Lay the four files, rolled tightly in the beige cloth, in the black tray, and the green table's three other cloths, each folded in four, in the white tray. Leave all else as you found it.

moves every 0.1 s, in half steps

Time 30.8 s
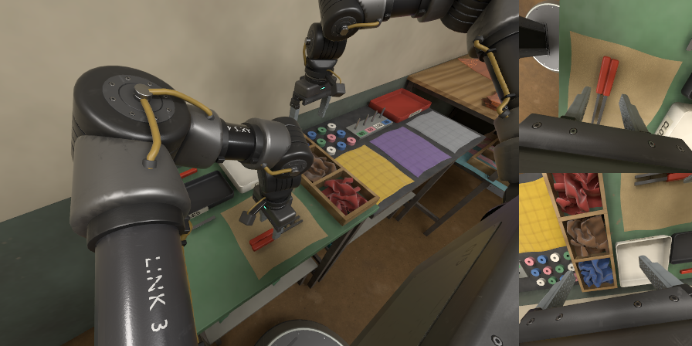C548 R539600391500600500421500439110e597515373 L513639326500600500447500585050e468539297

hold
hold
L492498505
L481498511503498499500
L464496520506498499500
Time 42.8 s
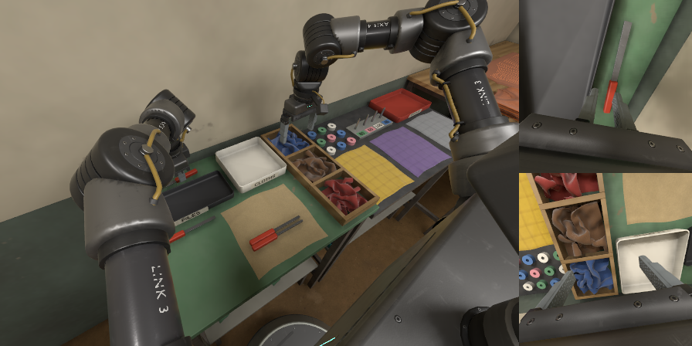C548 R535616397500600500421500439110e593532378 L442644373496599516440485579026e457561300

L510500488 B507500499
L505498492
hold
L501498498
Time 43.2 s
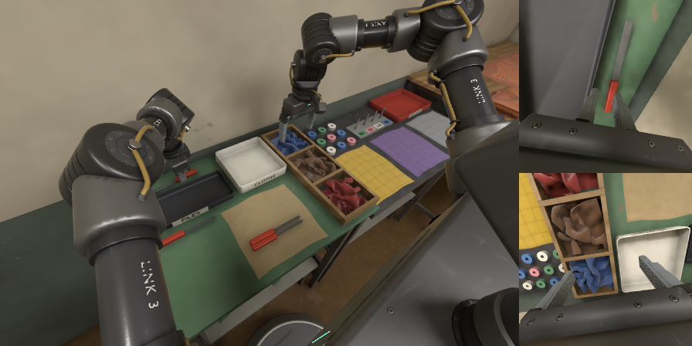C548 R534616398500600500421500439110e592532380 L443643373496599515440486579026e454559301

hold
hold
L500500500500500500503
L499500502
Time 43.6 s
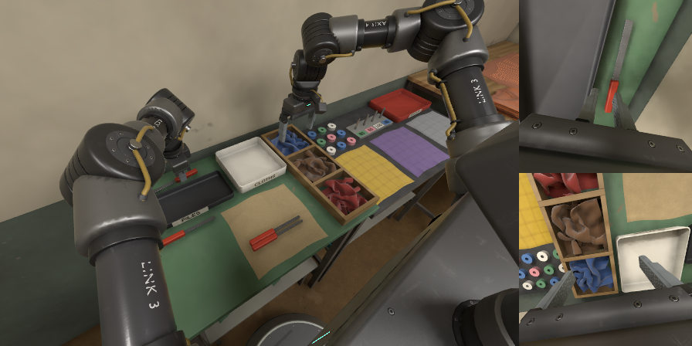C548 R534616398500600500421500439110e592532380 L443644373496599515440486579029e454559301

L495502504497498501505
L494506506496496502500
L494508506495496504500
L493506507495496504500
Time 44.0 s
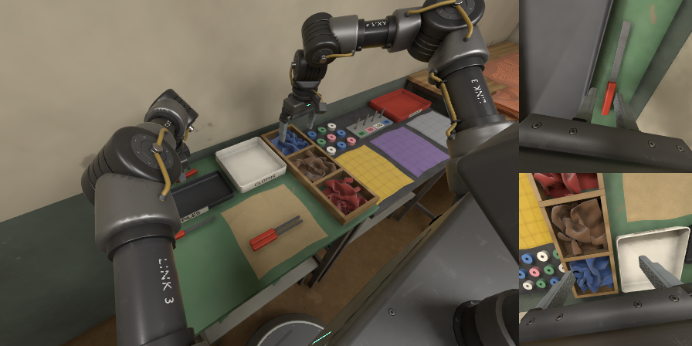C548 R534616398500600500421500439110e592532380 L441645374494599512439487578031e459562303

L493506507496498502500
L496508507496498502500
L497508505496498502503e530530517
L497508505e521526511
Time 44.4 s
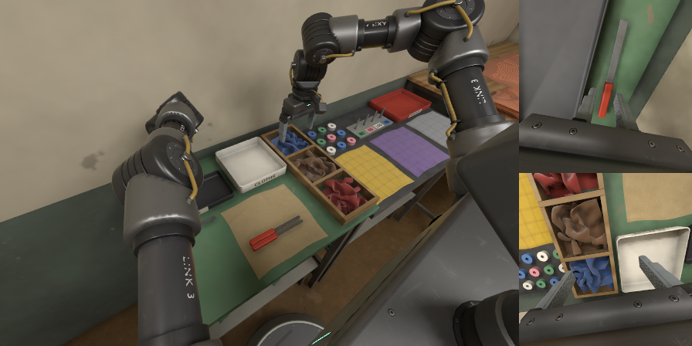C548 R534616398500600500421500439110e592532380 L440646376493599510438488577033e465568307

L498510503e511518505
L497510501e503512502
L500510500
L500512500
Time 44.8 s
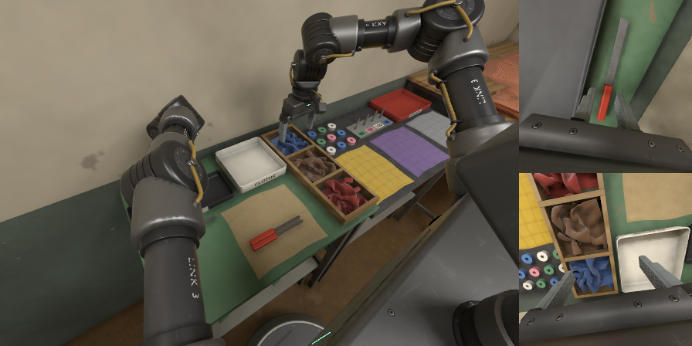C548 R534616398500600500421500439110e592532380 L440648376493599510438488577034e467571307

L499512502
L499512502
L500512500
L498510499
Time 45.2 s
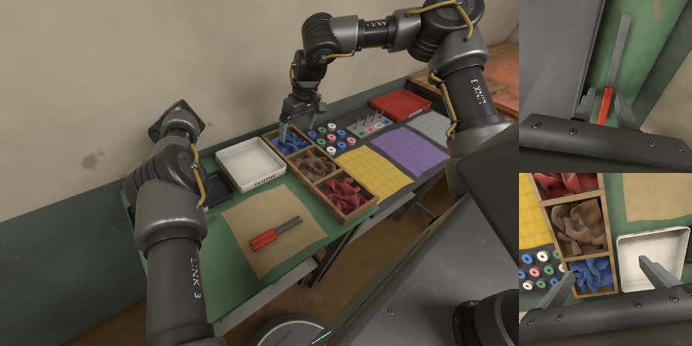C548 R534616398500600500421500439110e592532380 L440651376493599510438488577034e467573308

L498508499
L500506500
hold
L501502498
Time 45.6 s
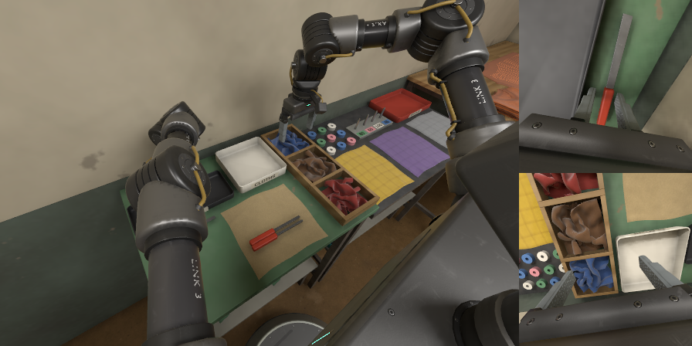C548 R534616398500600500421500439110e592532380 L440652376493599510438488577034e467574308

hold
hold
L501502498500500500492
L501502498498500499485
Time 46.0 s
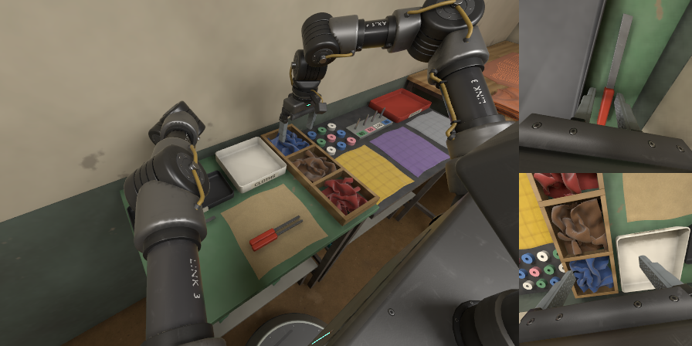C548 R534616398500600500421500439110e592532380 L440652376493599510438488577034e467574308

L503502495497500498500
L505502496497500498478
L501502498
L501502498499500497492
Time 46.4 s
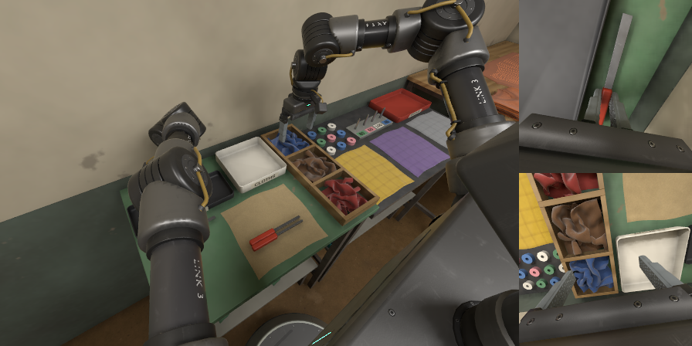C548 R534616398500600500421500439110e592532380 L441652375494600508438490578015e468575308

hold
L502502497e492492497
Le490488496
hold
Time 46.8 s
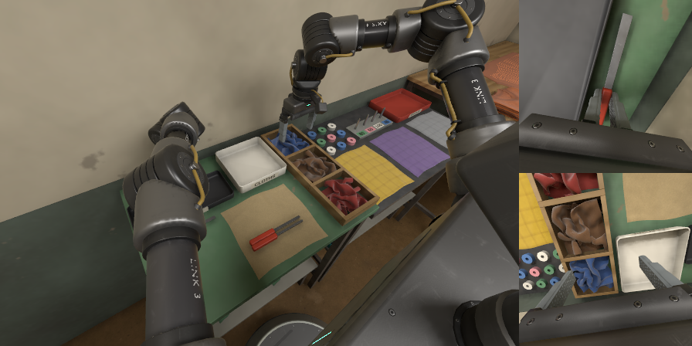C548 R534616398500600500421500439110e592532380 L441652375495600508438491578015e467573307

hold
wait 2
L500498500
L500492500502498501500
L498484499504498505500
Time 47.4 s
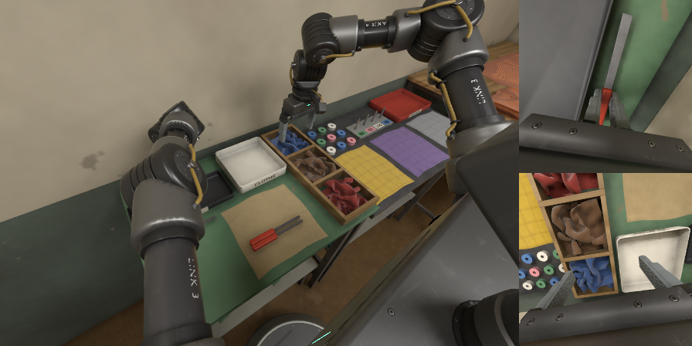C548 R534616398500600500421500439110e592532380 L441652375494599508437490577015e466573307

L501474498507500507500
L502470497507500507500
L503468495507500504500e470466483
L503472495505500503500e472474484
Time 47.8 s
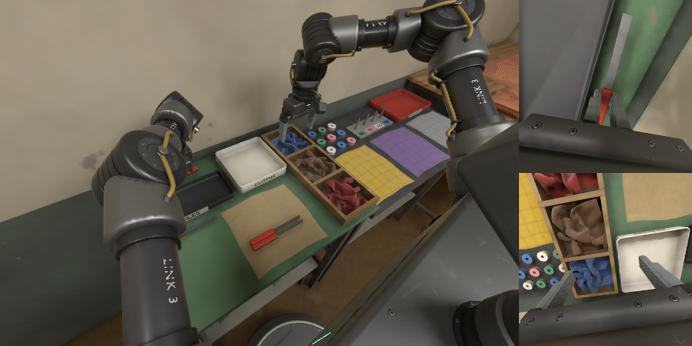C548 R534616398500600500421500439110e592532380 L441646374490599513438483576015e460565304

L505474492503502502500
L513478480499506502500
L521478464496512500500
L529478443492520497500
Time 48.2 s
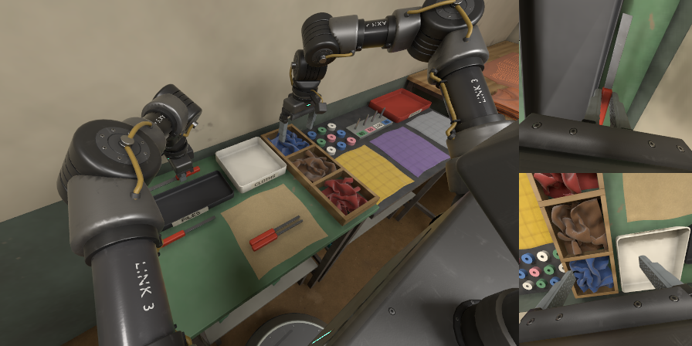C548 R534616398500600500421500439110e592532380 L444641369489599513443483580015e454558300

L535480427490528496500
L537482419489534498500
L536486421489536498500
L531490432489534498500
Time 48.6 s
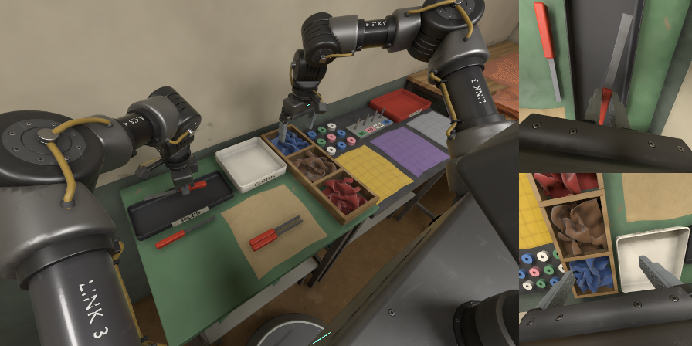C548 R534616398500600500421500439110e592532380 L452638353493599509463489592015e443549291

L523494446490532496500
L516498460492530497500
L509500470494528498500
L507500474496530500500e496484488
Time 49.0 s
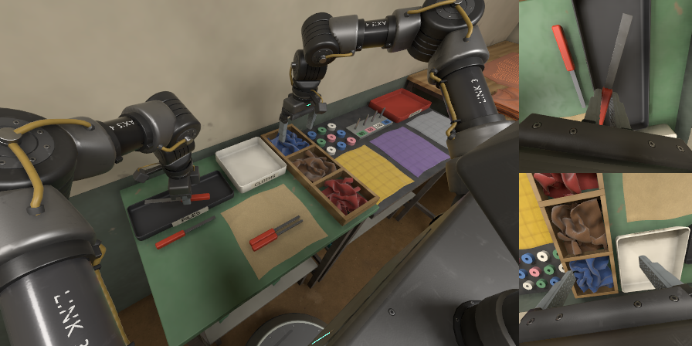C548 R534616398500600500421500439110e592532380 L455637345496600505485494599015e439546287

L506500475496528500500
L505500477496528500500
L502500478496528500500
L502500478498528499500
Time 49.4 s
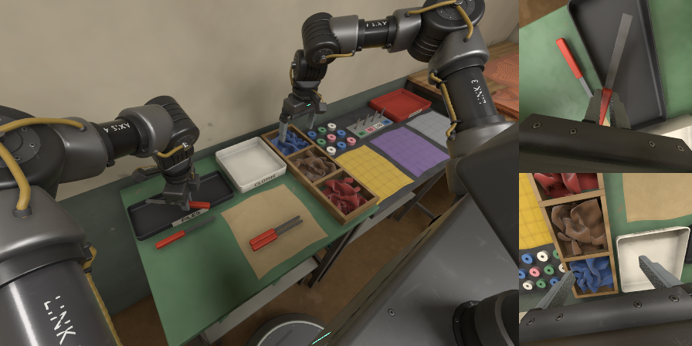C548 R534616398500600500421500439110e592532380 L455637340496600503505497600015e438543284

L504500479498528499500
L503500481498528499500
L503500481496528500500
L502500482496528500500
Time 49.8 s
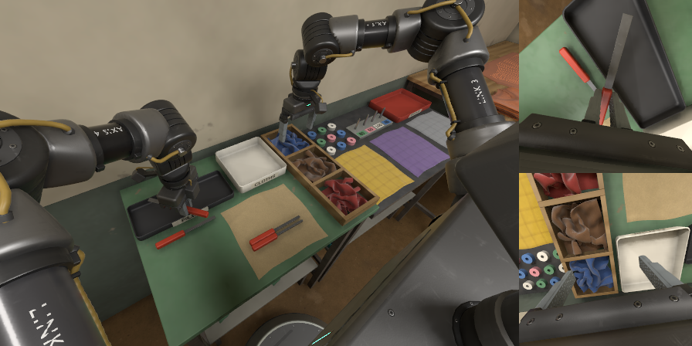C548 R534616398500600500421500439110e592532380 L456637336498600502526499597015e437542282

L504500483498530499500
L502500485498528499500
L501500484498528499500
L500500486498528499500e500488493
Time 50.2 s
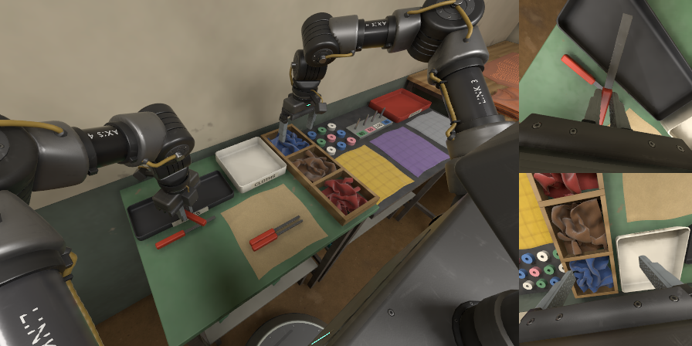C548 R534616398500600500421500439110e592532380 L456637333499600501546500589015e436540281

L501500487498528499500
L501502487498528499500
L500502488500530500500
L499500487500528500500
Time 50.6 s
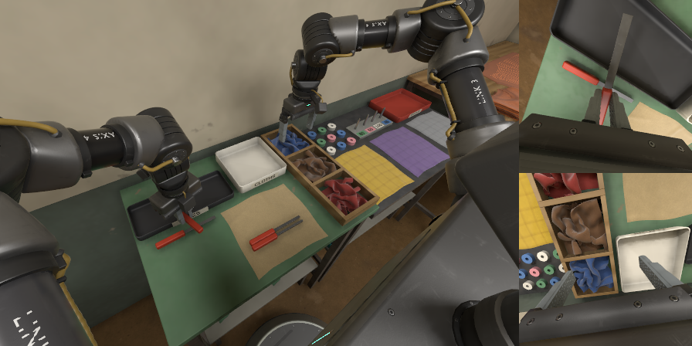C548 R534616398500600500421500439110e592532380 L456638330499600501564500577015e435539279

L500500488500528500500
L499500490498528499500
L499500490498530499500
L499500490500528500500
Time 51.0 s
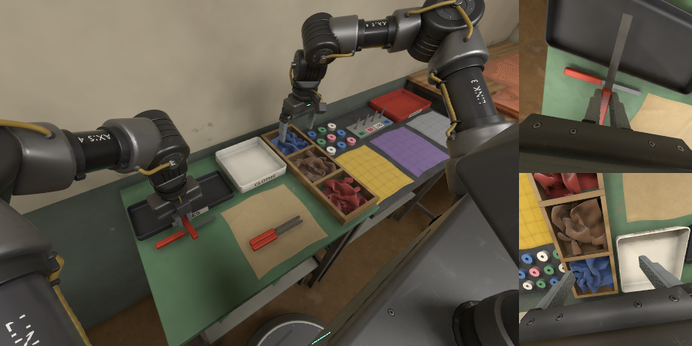C548 R534616398500600500421500439110e592532380 L456638328500600500578500562015e435538278

L501502491500528500500
L501502491500528500500
L501500491500528500500
L501500491500530500500e502488497
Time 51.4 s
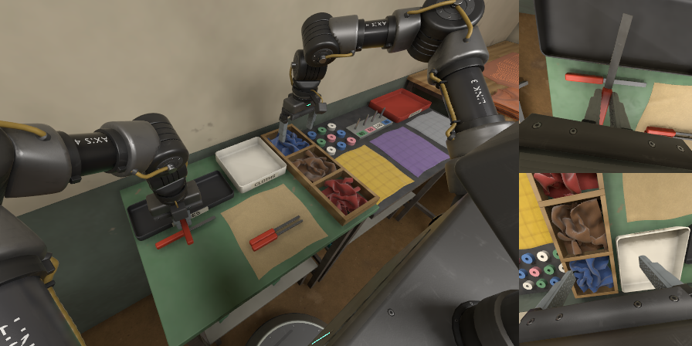C548 R534616398500600500421500439110e592532380 L456638326499600500590500544015e435537277

L499502490500530500500
L499502490500532500500
L500502493500534500500e494504494
L500500493500536500500e489512495
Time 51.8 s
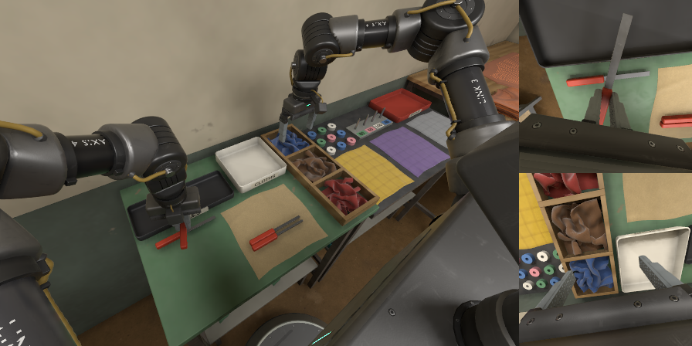C548 R534616398500600500421500439110e592532380 L456639324499600500598501521015e434535276

L500502493500536500500
L498502492500536500500
L500504493500536500500
L500502493500538500500
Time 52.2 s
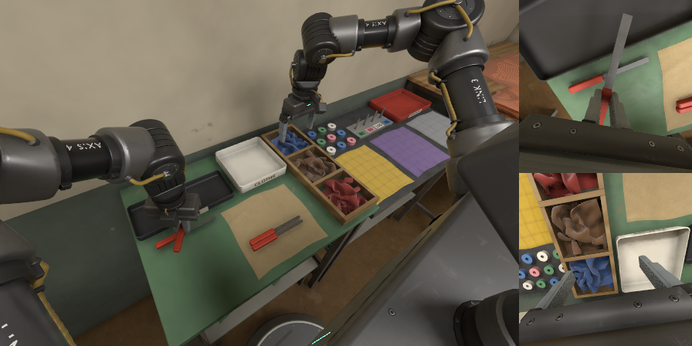C548 R534616398500600500421500439110e592532380 L456640323499600500600501495015e433536275

L500504493500538500500
L500504493500538500500e493504496
L500504493500536500500e489514495
L500504493500536500500
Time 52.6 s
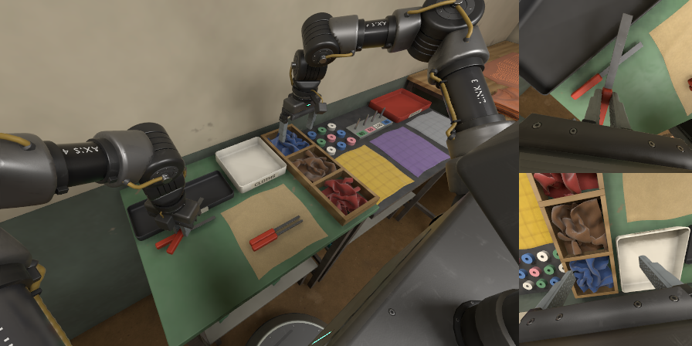C548 R534616398500600500421500439110e592532380 L456640321499600500595501468015e432537275

L500504493500536500500
L502504494500536500500
L502504494500534500500
L499506494500532500500
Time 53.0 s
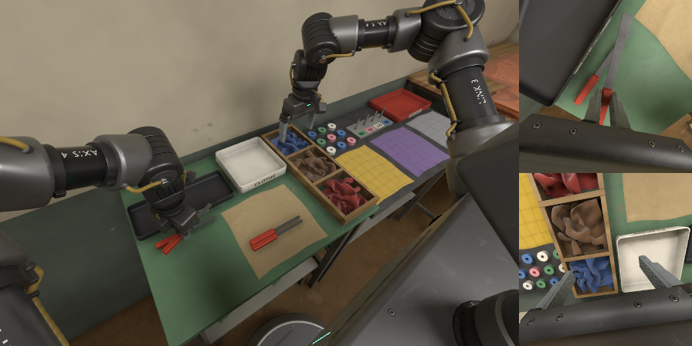C548 R534616398500600500421500439110e592532380 L456641320500600501583501444015e431537274

L498506496500530500500
L500506496500528500500
L500506496500526500500e494508498
L500506496500524500500e488518497
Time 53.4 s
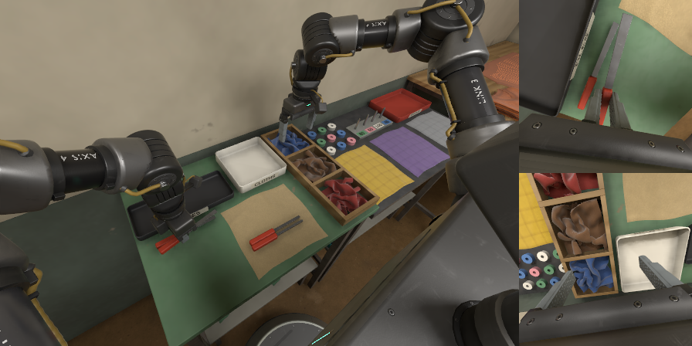C548 R534616398500600500421500439110e592532380 L456643319500600501570501429015e431538274

L499506497500522500500
L498506496500518500500
L499508497500516500500
L502508497500512500500
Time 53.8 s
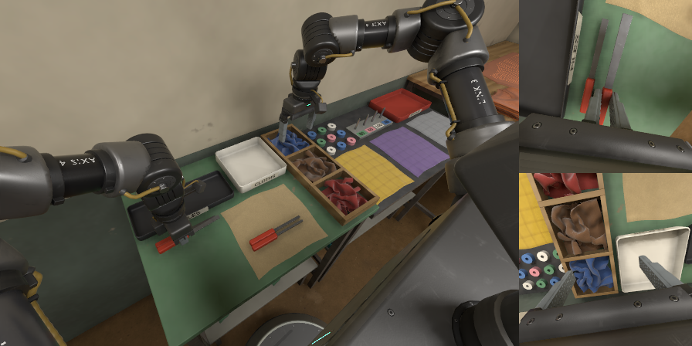C548 R534616398500600500421500439110e592532380 L456645319500600501560501420015e429540274

L501508498500510500500
L500508500
L500510500
L500516500
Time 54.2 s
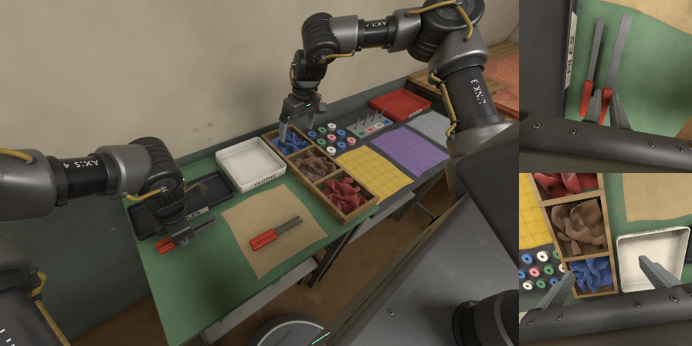C548 R534616398500600500421500439110e592532380 L456647319500600501557501418015e429542274

L501520498
L501522498
L500522500
L500518500
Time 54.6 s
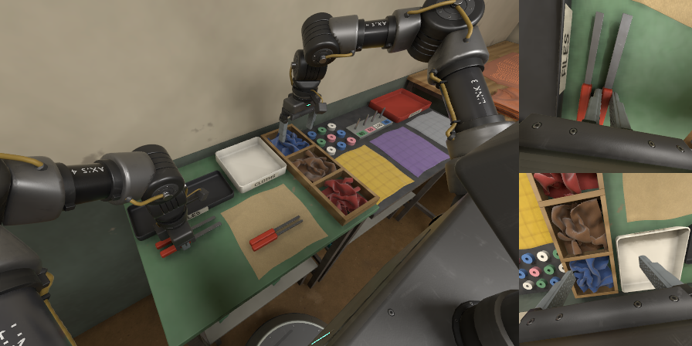C548 R534616398500600500421500439110e592532380 L456651319500600500557500418015e429545276

L500512500
L500506500
hold
hold
L500500500500502500508
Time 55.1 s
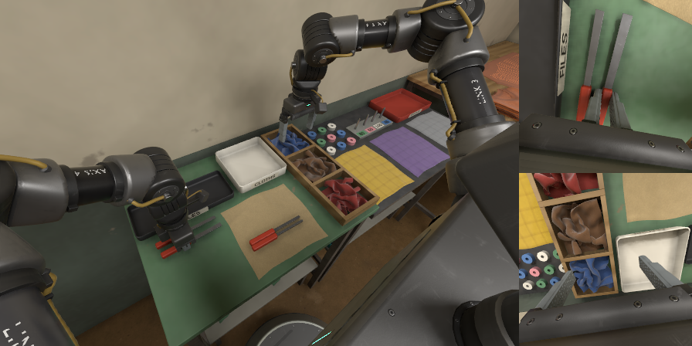C548 R534616398500600500421500439110e592532380 L456652319500600500557501418015e429546276

L500500500500502500510
L500500500500502500507
L500498500
L500490500
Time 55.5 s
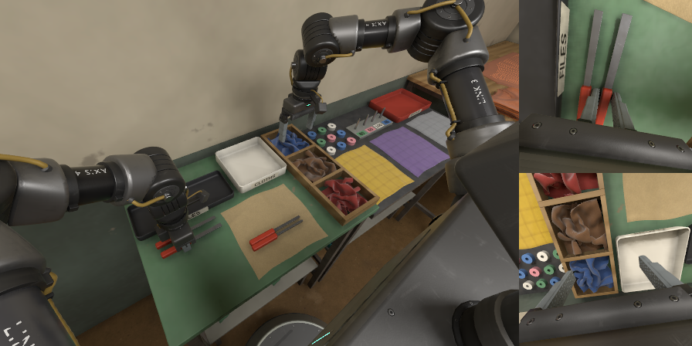C548 R534616398500600500421500439110e592532380 L456652319500600500556500417022e429546276

L500480500
L500476500
L499478502500500500515
L496486502
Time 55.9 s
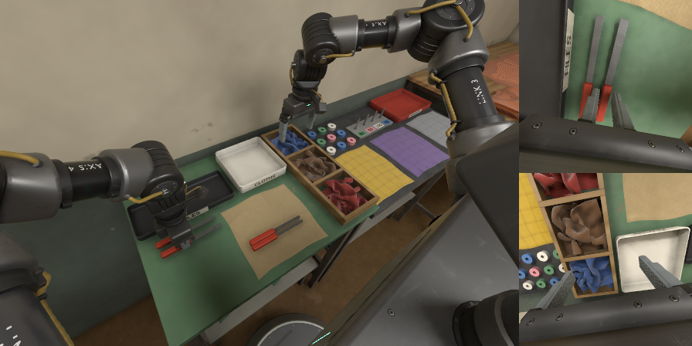C548 R534616398500600500421500439110e592532380 L456648319500600500556501417022e429543275

L492496505500500500527
L490500508
L489500510500500500522
L493500507
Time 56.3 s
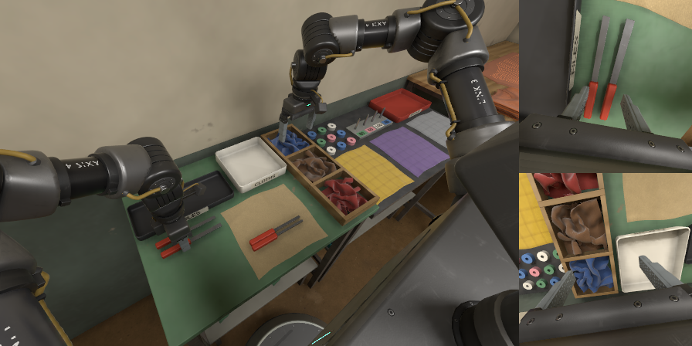C548 R534616398500600500421500439110e592532380 L454648320500600500556500417062e429543275

L494500506
L496506502
L499510502
L500516500
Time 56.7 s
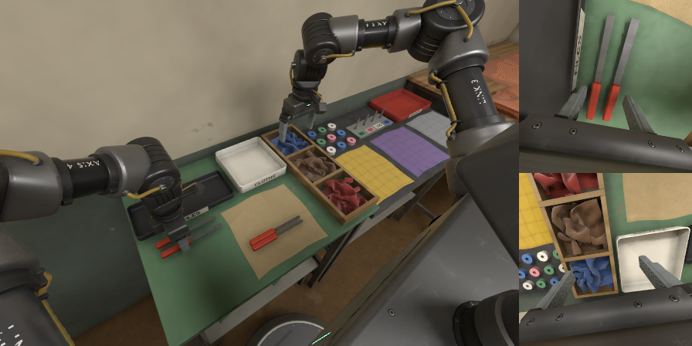C548 R534616398500600500421500439110e592532380 L453649321500600500556500417062e429544276

L500520500
L500518500
L500514500
hold
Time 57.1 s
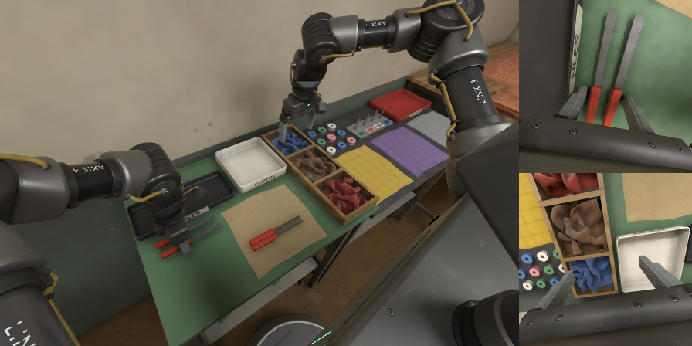C548 R534616398500600500421500439110e592532380 L453652321500600500556500417062e429547277

hold
L500500500
hold
L500500500500500500478
hold
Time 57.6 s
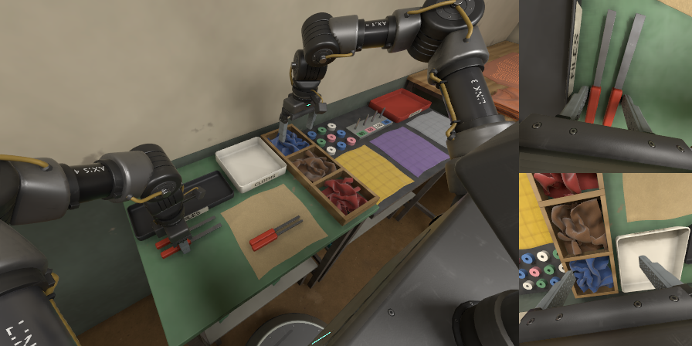C548 R534616398500600500421500439110e592532380 L453653321500600500556501417051e429547277

hold
hold
L500500500500500500478
hold
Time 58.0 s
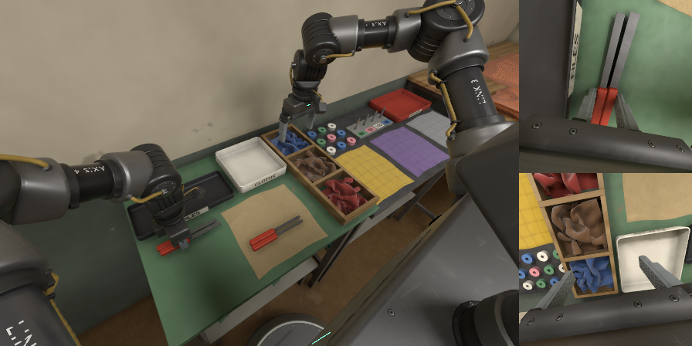C548 R534616398500600500421500439110e592532380 L453653321500600500556501417031e429547277

hold
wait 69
L501490498
L501478498
L501466498498498499500
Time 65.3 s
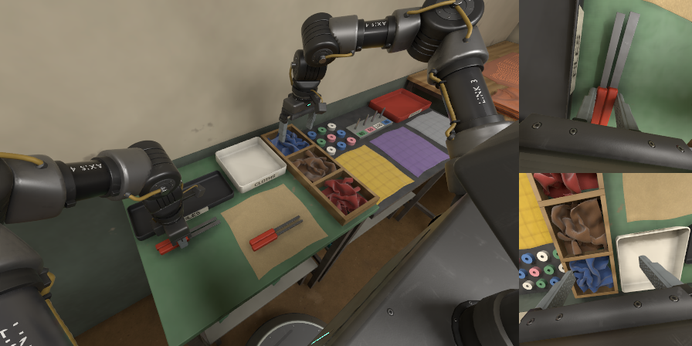C548 R534616398500600500421500439110e592532380 L453650321500600500556500417031e429546276

L504460498
L504462498
L505472496
L504482498500496500500
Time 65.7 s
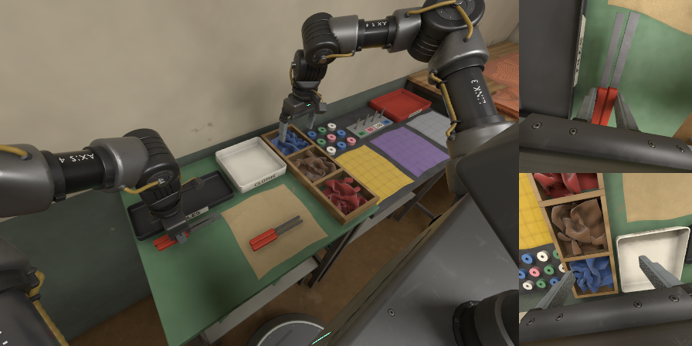C548 R534616398500600500421500439110e592532380 L454643321500600500557500418031e429541274

L506488499500494500500
L508490498500490500500
L510490499500486500500
L513490501500482500500
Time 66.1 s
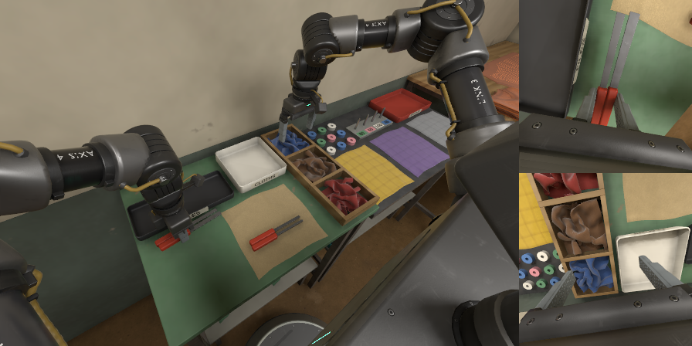C548 R534616398500600500421500439110e592532380 L456641320500600500564500423031e430540274

L515492502500478500500e508492505
L516492501500476500500
L518492502500474500500
L519492503500472500500
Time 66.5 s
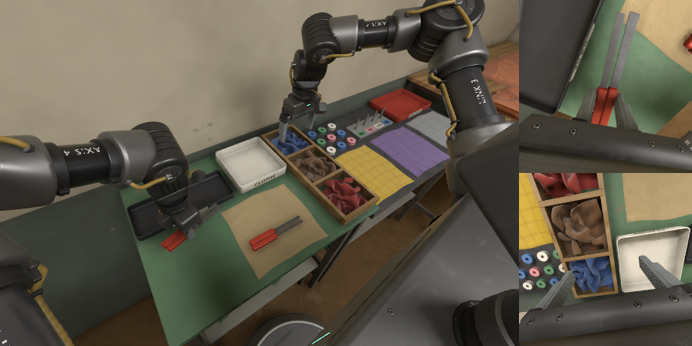C548 R534616398500600500421500439110e592532380 L459639321500600500577500436031e431538275

L519494503500468500500
L521494504500466500500
L521494504500464500500
L523494505500464500500
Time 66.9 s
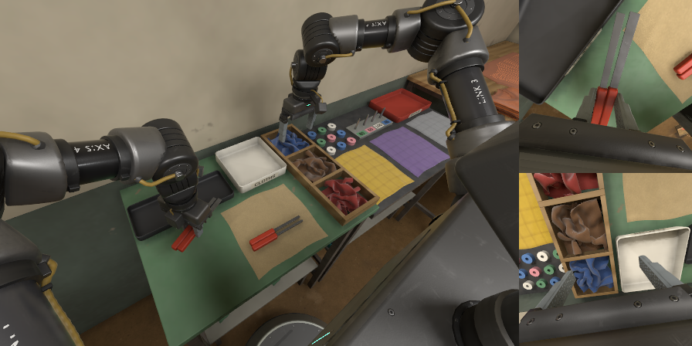C548 R534616398500600500421500439110e592532380 L464638322500600500591500458031e433539276

L523494505500464500500
L523496505500462500500
L525498506500462500500
L526498504500462500500
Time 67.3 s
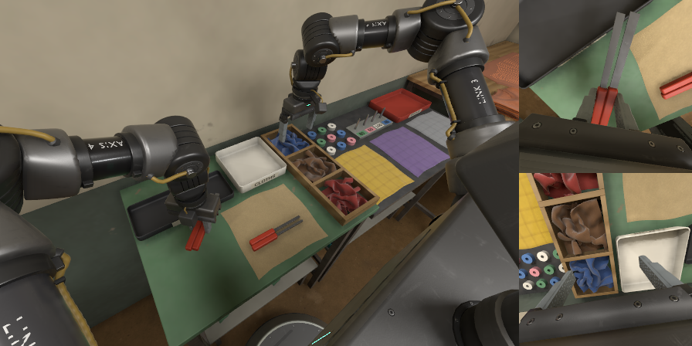C548 R534616398500600500421500439110e592532380 L469638323500600500599500484031e434540279

L524496503500462500500e513498513
L523496505500464500500e514494511
L525496506500464500500e513500513
L525498506500464500500e510508514
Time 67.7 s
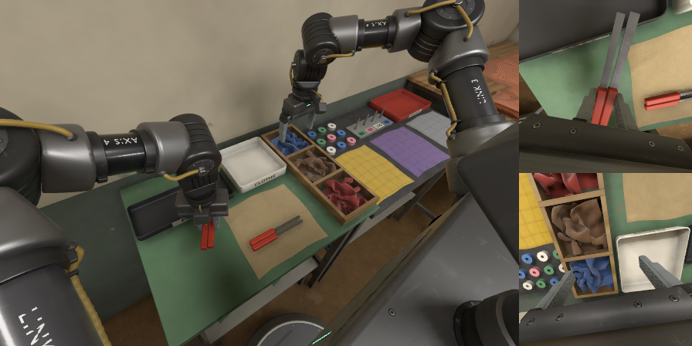C548 R534616398500600500421500439110e592532380 L474637324500600500599500512031e437540282

L524498503500466500500e510508514
L524500503500468500500e511504512
L522500502500470500500e511502512
L523498505500470500500e511504512
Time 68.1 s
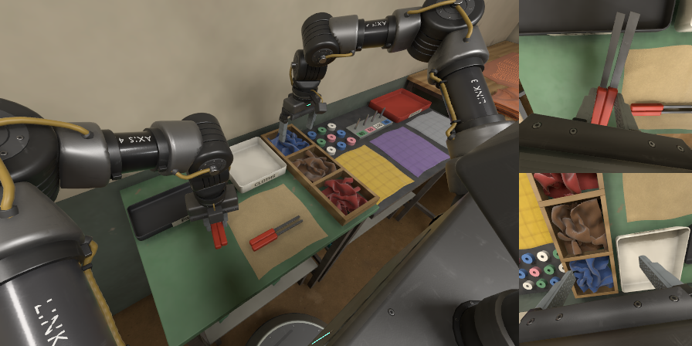C548 R534616398500600500421500439110e592532380 L478637325500600500595500532031e439541284

L523498505500470500500e511504512
L526500504498468499500e513504513
L526500504500468500500
L527500506500466500500
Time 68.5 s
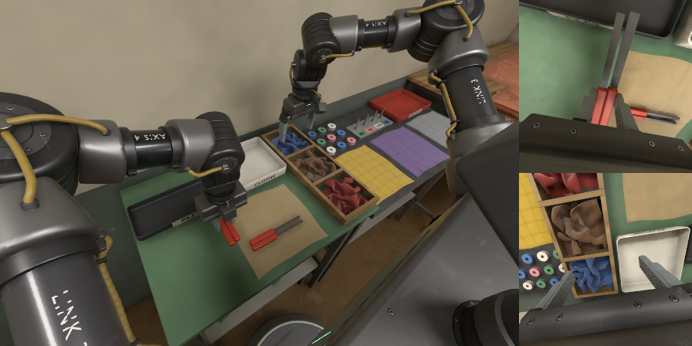C548 R534616398500600500421500439110e592532380 L484637326500600500583500556031e442542287

L527500506500464500500
L529500507500464500500
L530500505500464500500
L530502505500464500500
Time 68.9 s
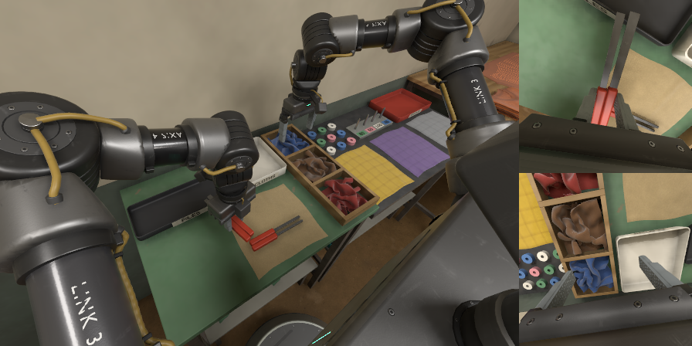C548 R534616398500600500421500439110e592532380 L490637327500600500565500576031e446544291

L530502505500464500500
L530500505500464500500
L530500505500464500500
L532502506500464500500
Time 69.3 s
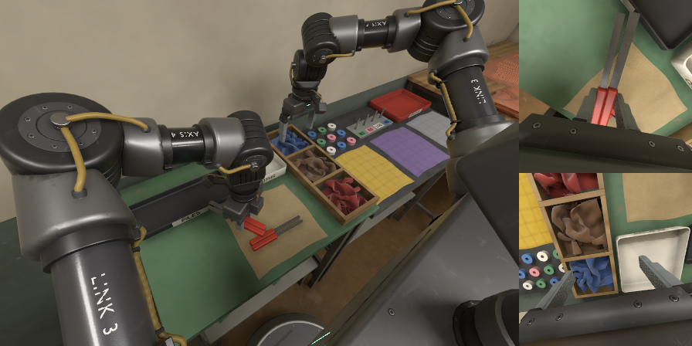C548 R534616398500600500421500439110e592532380 L497637328500600500543500590031e450546294

L532502506500464500500
L532502506500464500500e522502514
L532502506501464498500
L532502506500464500500
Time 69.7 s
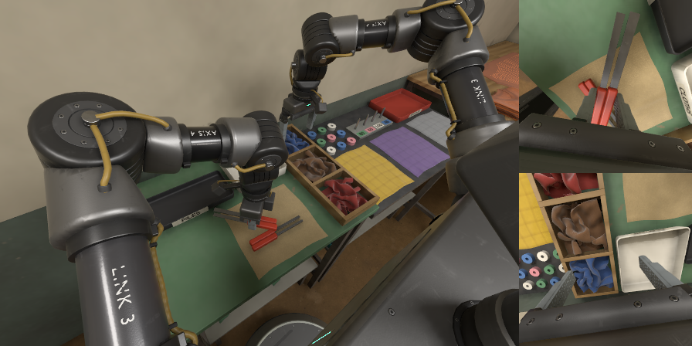C548 R534616398500600500421500439110e592532380 L503638330500600500517500599031e455547297

L530502505500466500500e527496513
L529502507500468500500e531486510
L529502507500468500500e530488509
L528502504500470500500
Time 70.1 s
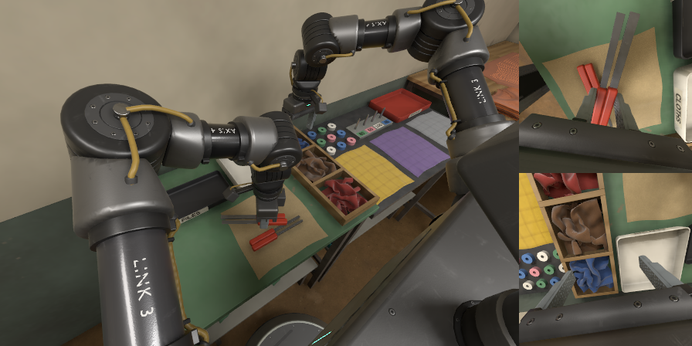C548 R534616398500600500421500439110e592532380 L510639331499600500493500600031e461546300

L528502504500470500500
L527502506500470500500
L527504506501474498500
L526504504501476498500
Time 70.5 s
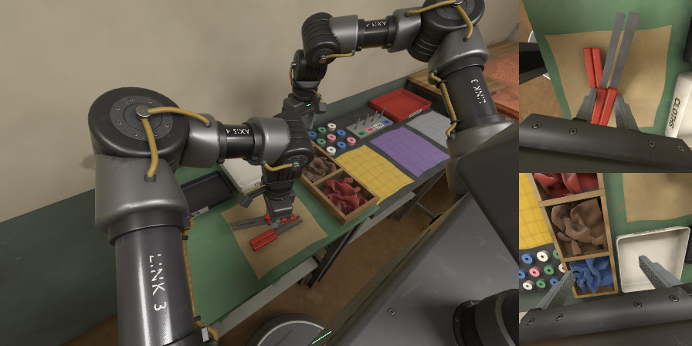C548 R534616398500600500421500439110e592532380 L516640332500600500473500596031e466548302

L523504505500476500500
L523504505500478500500
L524504503500480500500
L522504502500482500500
